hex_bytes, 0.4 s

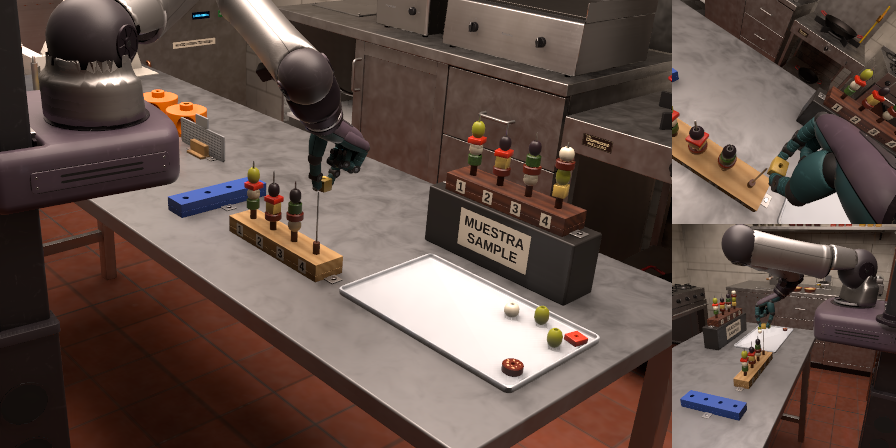R 5 490 1270, -15 98 14, 67 0 74, 8, tips 15 30 124, 15 60 126, 7 45 63, -10 43 56, -22 42 51. Base. Camera 657, 2 41 91, 100 -5 0

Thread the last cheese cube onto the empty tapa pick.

834804815800800800FFF800800800800800800800800800800800800800800800800800800
